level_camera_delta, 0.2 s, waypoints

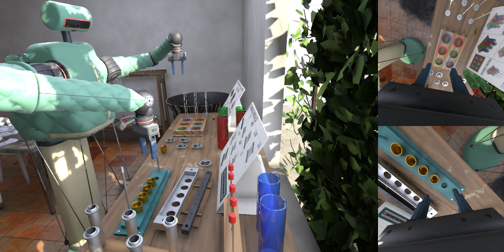R -181 366 779, 1 100 -1, -69 1 72, 56. L -79 138 1474, 0 100 0, 99 0 -11, 46. Camera 510, -2 32 95, 100 7 0

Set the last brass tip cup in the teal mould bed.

R500449522500500501500 L500500500
